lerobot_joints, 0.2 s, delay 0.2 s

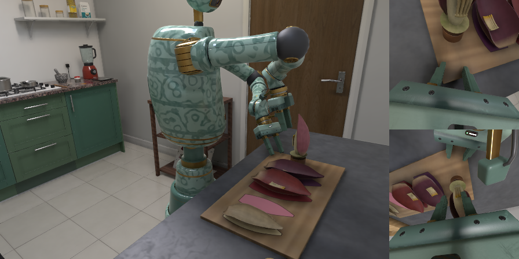R joints 103 25 -116 123 -137 96 -72, 387 -124 157, 26 -19 -95, 59 81 -1, 33. L joints 62 20 -105 107 35 -55 68, 365 -71 27, 34 -55 -76, -85 -53 0, 40. Torso joints 416. Base. Camera 177 -1156 512, -14 93 -34, 99 13 -4
{"right_j1.pos": 103.3, "right_j2.pos": 24.7, "right_j3.pos": -116.5, "right_j4.pos": 122.5, "right_j5.pos": -137.4, "right_j6.pos": 95.8, "right_j7.pos": -72.4, "right_grip.pos": 30, "left_j1.pos": 61.6, "left_j2.pos": 19.9, "left_j3.pos": -104.7, "left_j4.pos": 106.7, "left_j5.pos": 34.8, "left_j6.pos": -55.0, "left_j7.pos": 67.9, "left_grip.pos": 36, "t1.pos": 415.6, "forward.pos": 0.0, "left.pos": 0.0, "turn_left.pos": 0.0}

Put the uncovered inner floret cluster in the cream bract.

{"right_j1.pos": 103.6, "right_j2.pos": 23.1, "right_j3.pos": -117.6, "right_j4.pos": 121.0, "right_j5.pos": -139.3, "right_j6.pos": 96.0, "right_j7.pos": -72.1, "right_grip.pos": 30, "left_j1.pos": 61.6, "left_j2.pos": 19.7, "left_j3.pos": -104.9, "left_j4.pos": 106.0, "left_j5.pos": 35.2, "left_j6.pos": -54.6, "left_j7.pos": 67.7, "left_grip.pos": 36, "t1.pos": 415.3, "forward.pos": 0.0, "left.pos": 0.0, "turn_left.pos": 0.0}
